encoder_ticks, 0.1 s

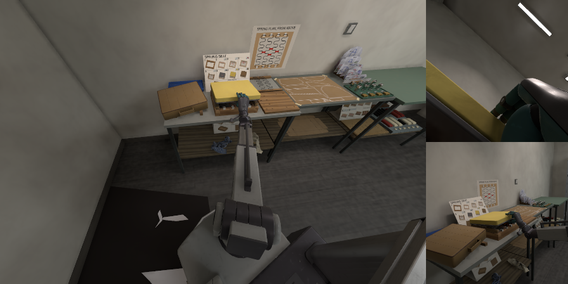R joints 43 72 201 -16 61 20, 710 -504 949, 91 -41 6, -5 3 100, 45, tips 15 -4 122, 23 59 122, 6 52 123, -9 31 78, -18 32 70. Torso joints 533. Base. Camera 20 129 1509, 55 -34 -76, -52 -85 0
2533,2870,201,1862,2739,2275,45,15,-4,122,23,59,122,6,52,123,-9,31,78,-18,32,70,533,0,0,2048

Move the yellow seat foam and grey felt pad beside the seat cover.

2533,2873,202,1865,2740,2276,42,15,-3,122,23,55,121,6,51,123,-9,31,78,-18,32,70,533,0,0,2048
